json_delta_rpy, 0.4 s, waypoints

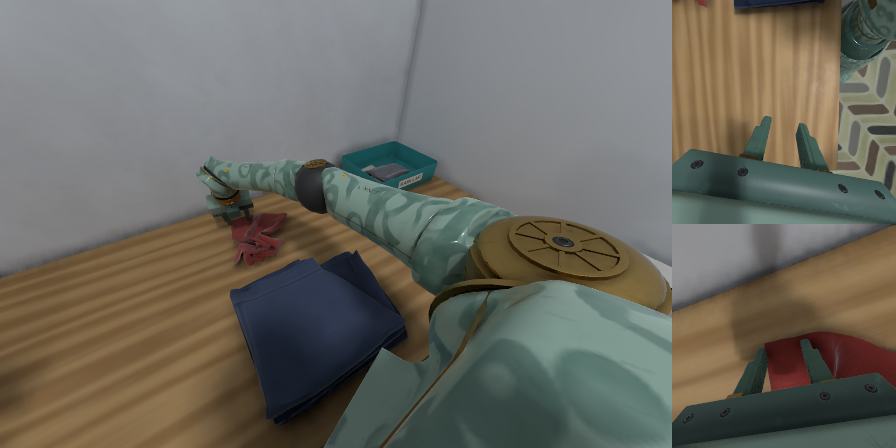R 748 -300 796, 32 -16 -93, -44 -90 1, 46. L 491 208 1033, -6 -25 -97, -82 56 -9, 35. Base. Head -52 42. Camera 170 -65 1262, 46 -58 -67, -79 -62 0

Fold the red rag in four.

{"right": {"position": {"x": -0.8, "y": -1.0, "z": -3.6}, "rotation": {"roll": -0.3, "pitch": 0.4, "yaw": -0.1}, "grip": 0.38}, "left": {"position": {"x": 0.6, "y": -0.3, "z": -0.1}, "rotation": {"roll": 0.1, "pitch": 0.3, "yaw": 0.8}, "grip": 0.33}, "base": {"forward": -0.1, "left": -0.2, "turn_left": 0.0}}
